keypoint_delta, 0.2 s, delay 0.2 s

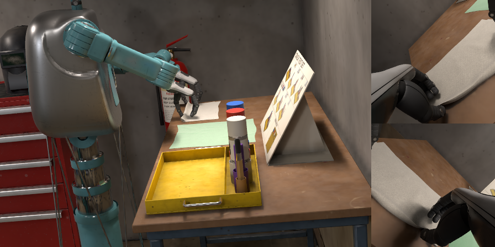R -63 568 2217, -1 100 0, 100 1 -9, 26, tips 15 26 125, 21 67 125, 4 68 126. L -44 569 2428, 0 100 0, -100 0 8, 27, tips 15 -26 125, 21 -68 125, 4 -68 125. Base. Camera 595, -3 27 96, 99 12 0

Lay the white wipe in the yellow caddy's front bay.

R513462504482499498518499503t500489500i500511500m500511500 L517461493481500506518500493t500512500i500489501m500489501
